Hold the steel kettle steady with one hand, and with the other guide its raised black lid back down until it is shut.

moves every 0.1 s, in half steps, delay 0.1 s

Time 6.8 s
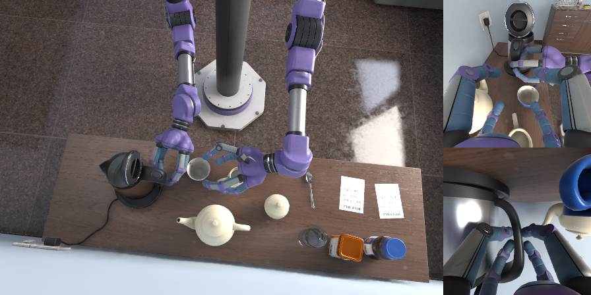C573 R452778306470527409562433460030t500477678i522501678m505527676r483499675 L496759307411545497466437570100t500560679i560500679m500440679r440500679

R507498505499498498500i481497490m494487494
R513498510500492497500m493487494r510502494
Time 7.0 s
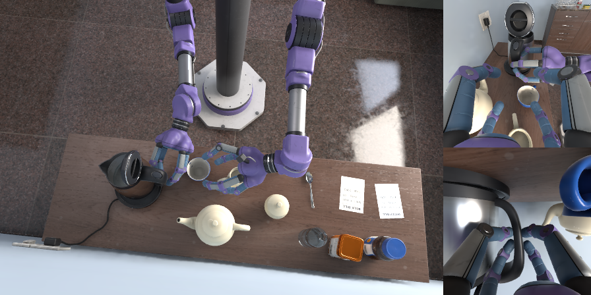C573 R453778306470527408562433460030t500477678i522502678m505527676r483499675 L496759307411545497466437570100t500560679i560500679m500440679r440500679

R519498513500488497500
R524500517499488498500
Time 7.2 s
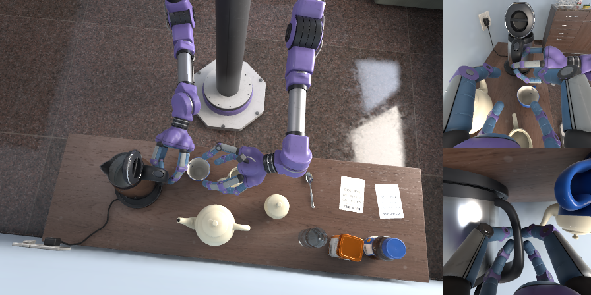C573 R454778307474528408563433462030t500477678i522501678m504527676r483499675 L496759307411545497466437570100t500560679i560500679m500440679r440500679

R528500521499486498500
R532500523499482498500t500512493i482496490m493488494
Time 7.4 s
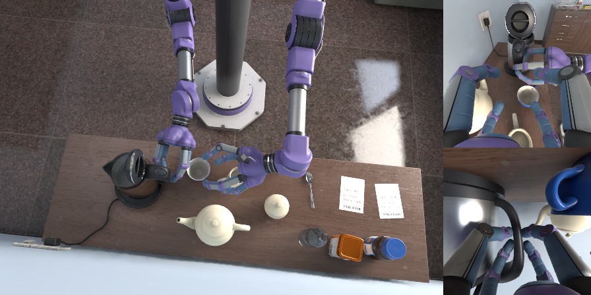C573 R457778309478528406565433465030t500477678i522501678m504527676r482499675 L496759307411545497466437570100t500560679i560500679m500440679r440500679

R530502522500484497500
R525504518502488499500i482494490m493488495r511503494
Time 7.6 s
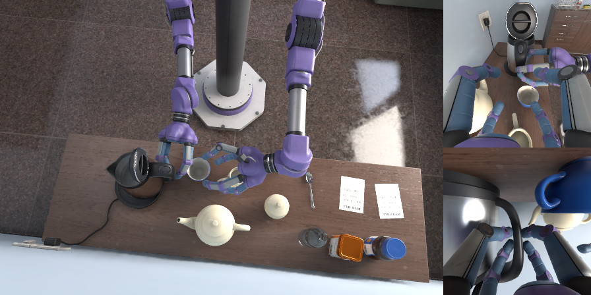C573 R460777311485527405567432470030t500477678i521502677m503527676r482499675 L496759307411545497466437570100t500560679i560500679m500440679r440500679

R520504515500490500500
R516502513499492498500
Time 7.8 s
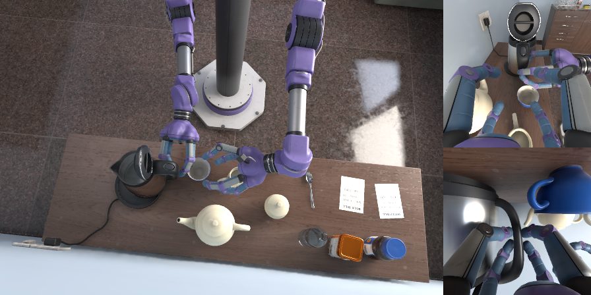C573 R463778313489528405569433472030t500477678i521501678m503527676r482499675 L496759307411545497466437570100t500560679i560500679m500440679r440500679

R509502508
R504502502500498497500
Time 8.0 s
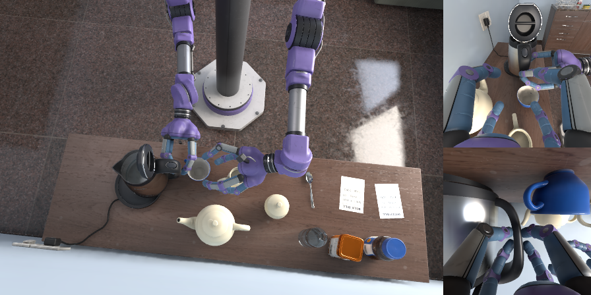C573 R464778314491527404569433475030t500477678i521501678m503527677r482499675 L496759307411545497466437570100t500560679i560500679m500440679r440500679

Ri482493489m491488494
hold
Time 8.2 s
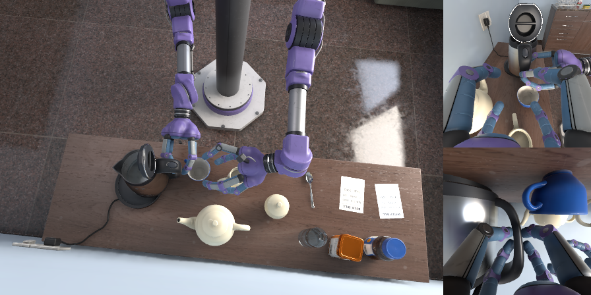C573 R464778314492527404570433475030t500477678i522501678m503527677r482499675 L496759307411545497466437570100t500560679i560500679m500440679r440500679

Rt500509495i486496493m496491496r508503496
R501502502t500503499i495498498m498497499r503501499
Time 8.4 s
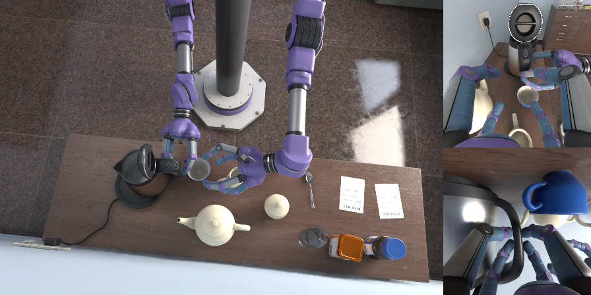C573 R464778314492527404570433475030t500477678i521501677m503527676r482499675 L496759307411545497466437570100t500560679i560500679m500440679r440500679

R501500504t500499500i501500500m500501500r499500500
R501500507t500497500i503500500m500503500r497500500
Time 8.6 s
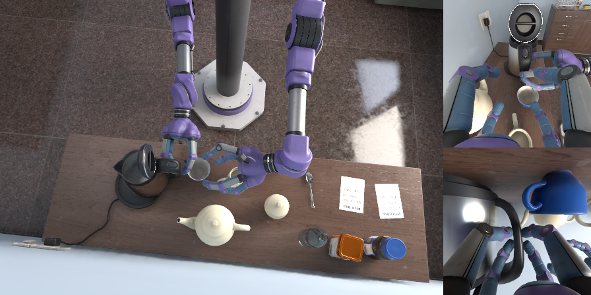C573 R465778314492527404569432475031t500477678i522502678m504527677r482498675 L496759307411545497466437570100t500560679i560500679m500440679r440500679

R502500509t500495500i505500500m499505500r495500500
R500500513502498499500t500481500i520499500m497520501r478501502
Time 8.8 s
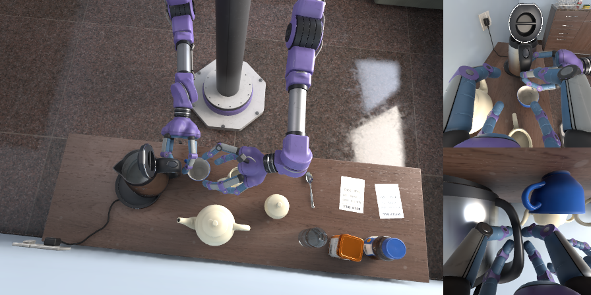C573 R465778315492527404569432475035t500474678i524502678m505529677r480498675 L496759307411545497466437570100t500560679i560500679m500440679r440500679

R499496518t500481500i521499501m496522502r477501503
R498492530500496500500t500483500i516499501m497513502r481501503
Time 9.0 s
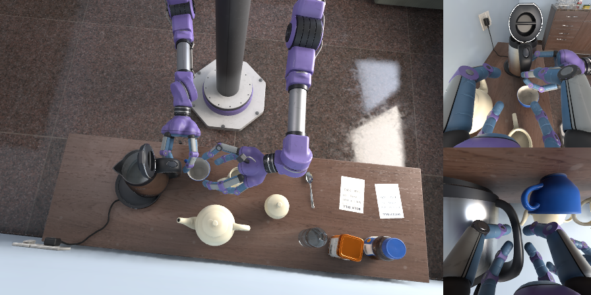C573 R465778316493528404569432475055t500464678i533501678m503538677r470499676 L496759307411545497466437570100t500560679i560500679m500440679r440500679

R499492540500494500500t500495501m498502501
R495486551500492500500i502499500r496501501
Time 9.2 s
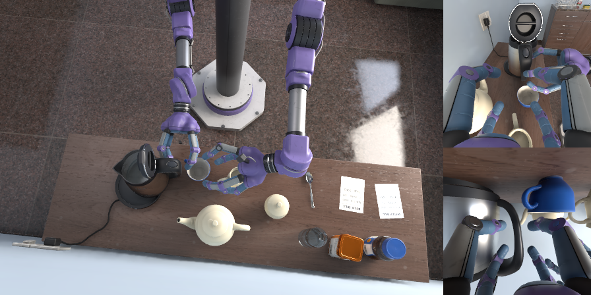C573 R465777320495528404569432476074t500454678i544501679m501548679r458499678 L496759307411545497466437570100t500560679i560500679m500440679r440500679

R488476556503492503500t500502500
R471454544507490512500
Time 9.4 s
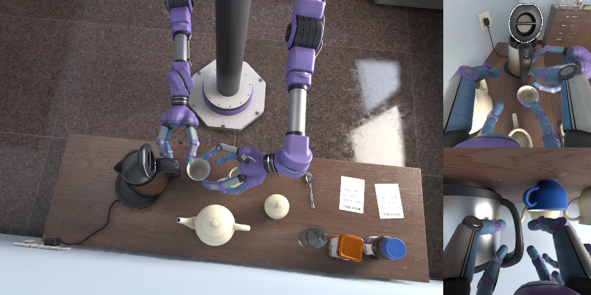C573 R464775326497528404570433478071t500454679i544500679m500545679r456500679 L496759307411545497466437570100t500560679i560500679m500440679r440500679

R457434530512486518500 L498500501
R458428524515484524500 L487506503501502502500
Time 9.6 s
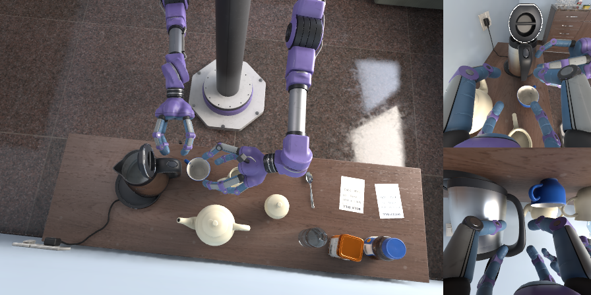C573 R461769330499531405575437479070t500455679i545500679m500545679r456500679 L496759307411545497466437570100t500560679i560500679m500440679r440500679

R467428526516482526500 L474510509501502504500
R478432530514482527500 L470512511501502504500
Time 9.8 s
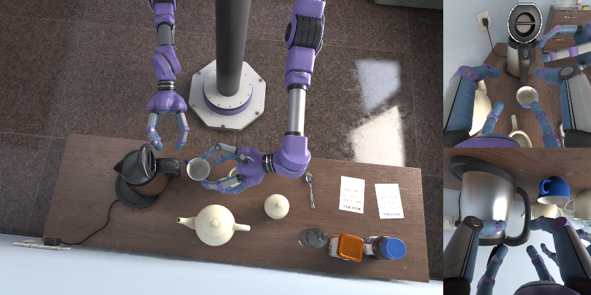C573 R456762333502537407581445480070t500455679i545500679m500545679r456500679 L494760308410544498467436570100t500560679i560500679m500440679r440500679

R484438531514482527500 L472516513500502503500
R490442519516482526500 L472512510498502504500
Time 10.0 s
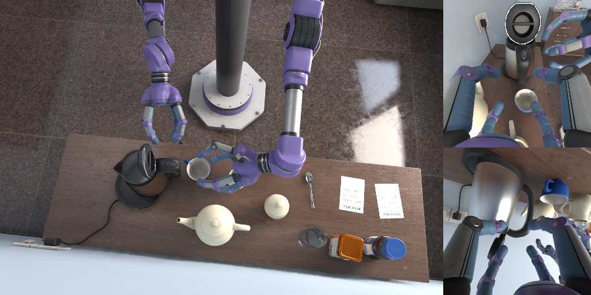C573 R455755337504542409588455483070t500455679i545500679m500545679r456500679 L491761309410543499468436570100t500560679i560500679m500440679r440500679

R490444503516482526500 L470514511499502506500
R486442489516482526500 L469514510
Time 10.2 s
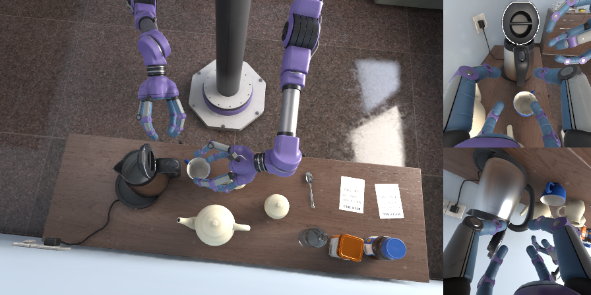C573 R454749339506547412592464487070t500455679i545500679m500545679r456500679 L487763310409542499470436571100t500560679i560500679m500440679r440500679

R481438480517482525500 L471516508500500503500
R474432477516484526500 L468516505500498503500
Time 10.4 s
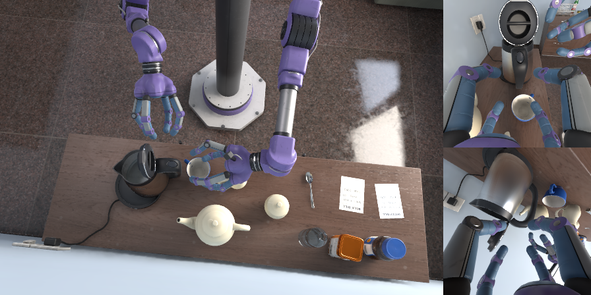C573 R452743338507553415596474492070t500455679i545500679m500545679r456500679 L484764312408540500471435571100t500560679i560500679m500440679r440500679

R468430482515484529500 L470518504500496503500
R463426489514486530500 L470518504500496503500
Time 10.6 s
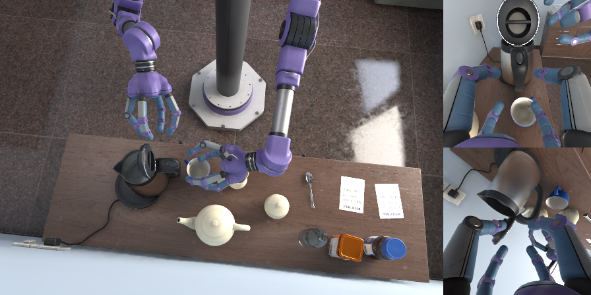C573 R449736336507558419599484497070t500455679i545500679m500545679r456500679 L481766312408539499471435570100t500560679i560500679m500440679r440500679

R461428493511488527500 L471518503501496502500
R475454497507492518500 L484508500
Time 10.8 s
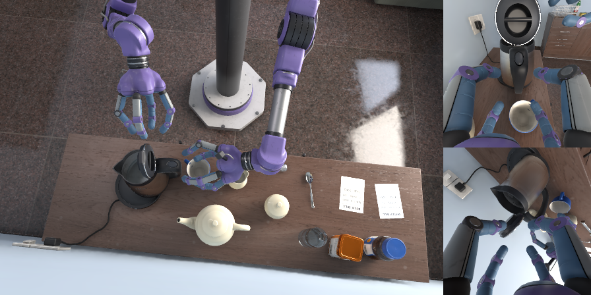C573 R445728335504563422600495501070t500455679i545500679m500545679r456500679 L477768313408538498471435570100t500560679i560500679m500440679r440500679

L494502499500498500500
hold
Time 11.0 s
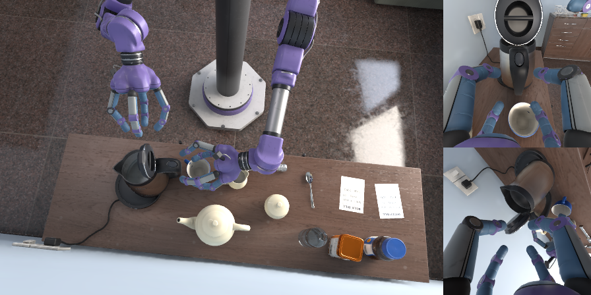C573 R443725335503564423600500504070t500455679i545500679m500545679r456500679 L476769313408538497471434569100t500560679i560500679m500440679r440500679

hold
R499500498 L483506504499498506500t500494500i494500500m500506500r506500500
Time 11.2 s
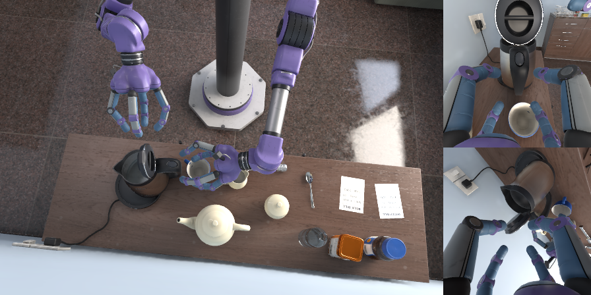C573 R443725335503564423600500504070t500455679i545500679m500545679r456500679 L476769313408538497470434569100t500560679i560500679m500440679r440500679

L468514508499496508500t500488500i488500500m500512500r512500500
L464512506499494508500t500488500i488500500m500512500r512500500
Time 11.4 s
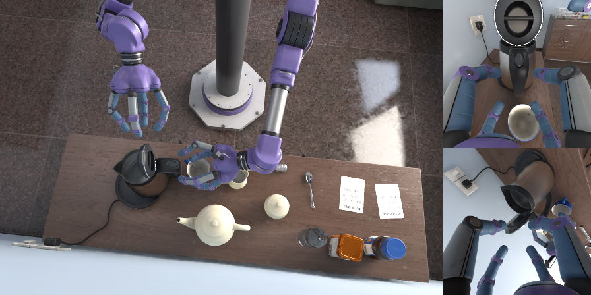C573 R443725335503564423600500504070t500455679i545500679m500545679r456500679 L474770313407536496471434569094t500557679i557500679m500443679r443500679

L468508502499494508500t500487500i487500500m500513500r513500500
L477504500498494507500t500487500i487500500m500513500r513500500
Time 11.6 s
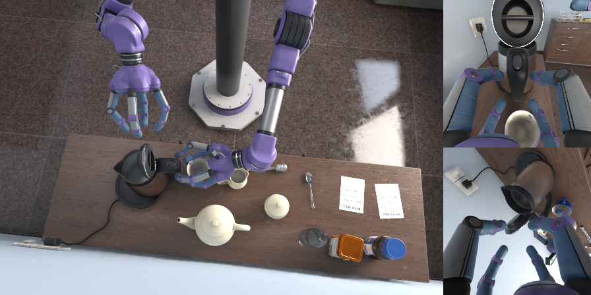C573 R443725335503564423600500504070t500455679i545500679m500545679r456500679 L470771314406533494472433569077t500548679i549500679m500451679r451500679

L483502501499496506500t500487500i487500500m500513500r513500500
L490502500t500494500i487500500m500513500r513500500
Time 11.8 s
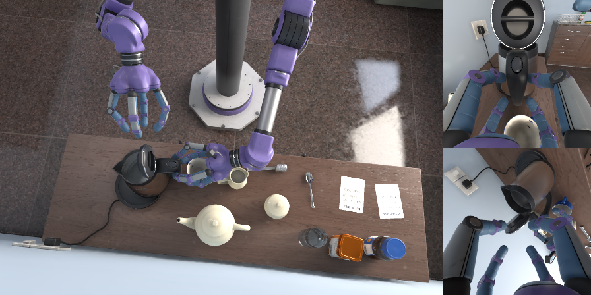C573 R443725335503564423600500504070t500455679i545500679m500545679r456500679 L467771314405531492472433569062t500541679i542500680m500459679r458500679

Lt500502499i501501499m500513499r513500499
Lm500513499r513500499
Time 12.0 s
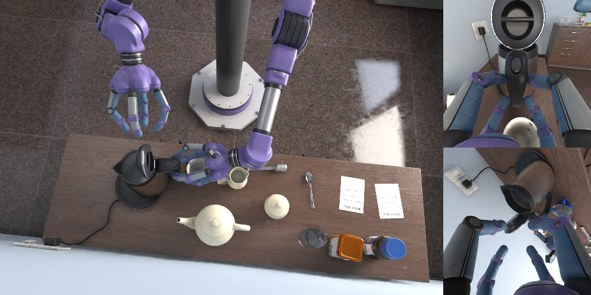C573 R443725335503564423600500504070t500455679i545500679m500545679r456500679 L467771314405530491473433569053t500539680i540498681m500466680r466500679

Lt500492498i490502497m500503498r503500498
Rt500505502i505500500m500496501r495500500 Lt500486496i480501494m499510494r509499494
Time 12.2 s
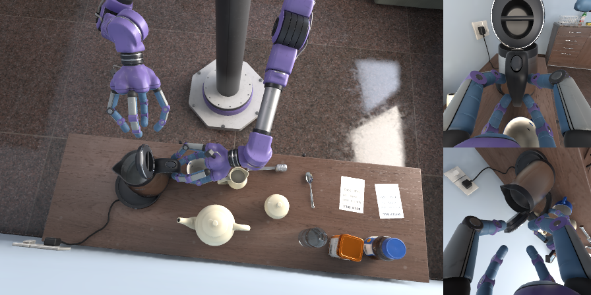C573 R443725335503564423600500504070t500455679i545500679m500545679r456500679 L467771314405530491472433568052t500541679i542499680m502470680r471502680

Ri509500502r491500502 Lt500482494i473501490m498517489r516498490
Rt500505502i509500502r491500502 Lt500484493i474503489m498521489r518499490
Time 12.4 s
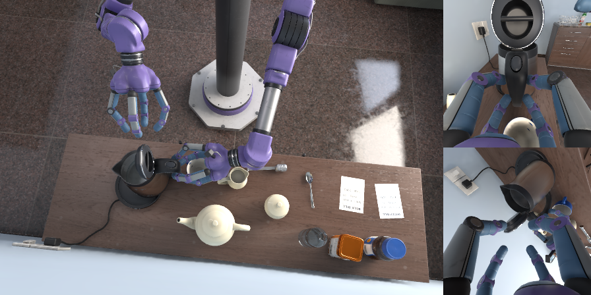C573 R443725335503564423600500504066t500458680i547500679m500543679r453500679 L467771314405530491472433569048t500537679i538497680m502469679r472501677

Rt500505502i509500502m500496501r491500502 Li477505490r516499492
Rt500506501i508500501m500496501r493500501 Lt500485494i478506491r515498493
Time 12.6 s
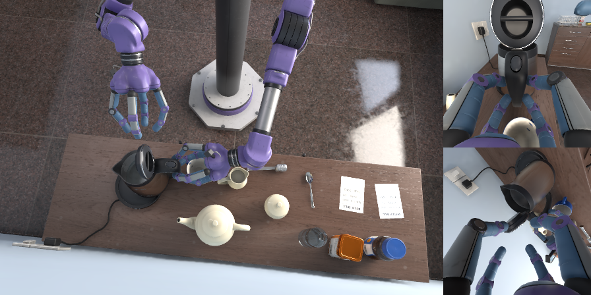C573 R443725335503564423600500504061t500461681i553500681m500541680r447500681 L466771314405530491473433569046t500536679i536495679m502470678r473502677

Rt500508499i507500500r493500500 Li479507491r515497493
Rt500511498i506500500m500496501r494500500
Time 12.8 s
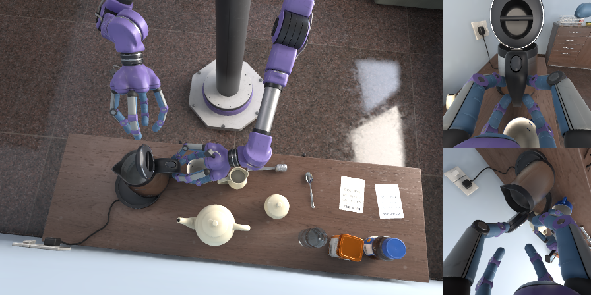C573 R443725335503564423600500504055t500465682i558500681m500539681r443500681 L466771314405530491472433569046t500536679i536495679m502470678r473502677

Rt500509498i506500500m500496501r494500500
Rt500506498i506500499m500496500r494500499 Li478508490m497519491r514496493
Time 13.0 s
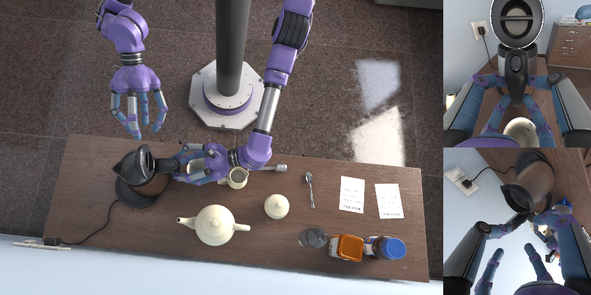C573 R443725335503564423600500504046t500471680i561500681m500537681r440500681 L466771314405530491473433569046t500536679i536495679m502470678r473502677

Ri506500500m500494499r494500500
Ri506500499m500493498r494500499
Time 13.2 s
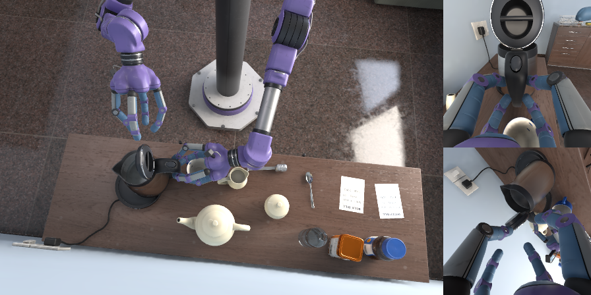C573 R443725335503564423600500504040t500475679i564500681m500535681r436500681 L466771314405530491473433569046t500536679i536495679m502470678r473502677

Ri507500499r493500499 Lt500484493m496519491r514495493
Ri506500499m500494498r494500499
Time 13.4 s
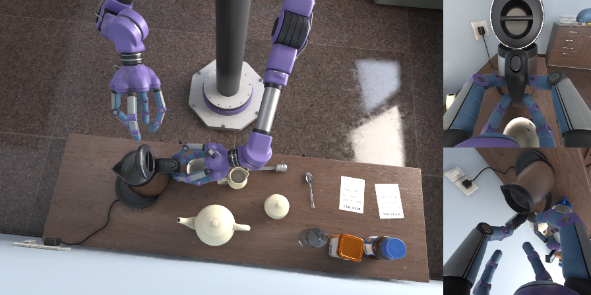C573 R443725335503564423600500504036t500475679i568500680m500531680r433500680 L466771314405530491472433569046t500536679i536495679m502470678r473502677

R499502498i507500499m500495499r493500499 Li478509490r514494493
R493516482500498500500i507500499r493500499
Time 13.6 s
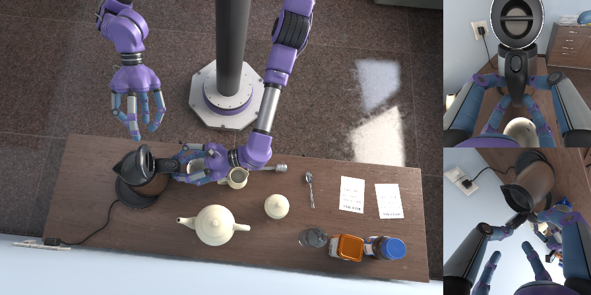C573 R443725335503564423600500504033t500475679i572500680m500528679r429500680 L466771314405530491472433569046t500536679i536495679m502470678r473502677

R489528465500496500500i507500499r493500499
R493532462r495500500 Li478510490m495519491r513493494
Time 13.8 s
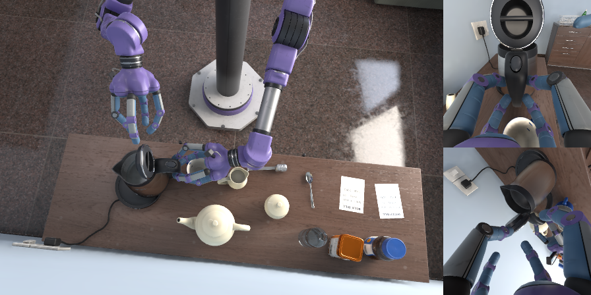C573 R442727332503564424600500505030t500475679i576500679m500525679r425500679 L466771314405530491472433569046t500536679i536495679m502470678r473502677

R499526467
R504522473r498500500
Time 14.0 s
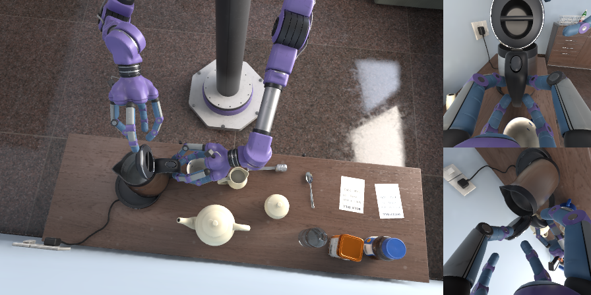C573 R441730328504565424600500506030t500475679i579500679m500525679r422500679 L466771314405530491472433569046t500536679i536495679m502470678r473501677

R502518477 Li477511489r513492493
R502516483 L500500500
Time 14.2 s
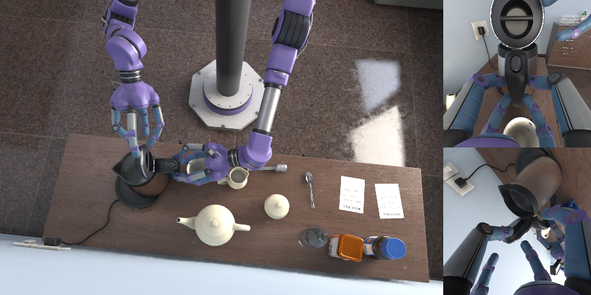C573 R442733325504565424600500506030t500475679i579500679m500525679r421500679 L466771314405530491472433569046t500536679i536495679m502470678r473501677

R501512486499502498500
R497508490501510489500 Lt499484493m494518491r513491494
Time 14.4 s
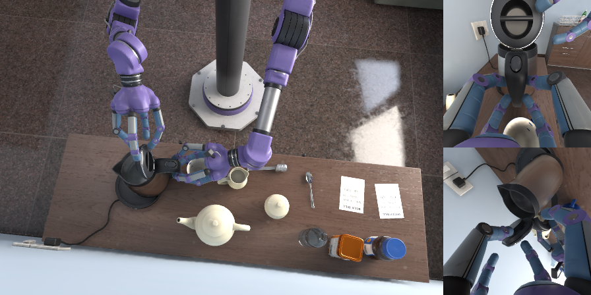C573 R442734323504564424600500505030t500475679i579500679m500525679r420500679 L466771314405530491473433569046t500536679i536496679m502470678r473501677

R493504495501518479500
R489504496500522474500
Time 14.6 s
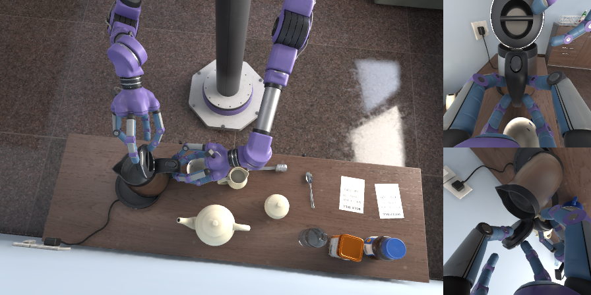C573 R441735322504565424600494501030t500475679i579500679m500525679r420500679 L466771314405530491473433569046t500536679i536495679m502470678r473501677

R486504496501522473500
R482506494501522473500 Li478512489r514491493
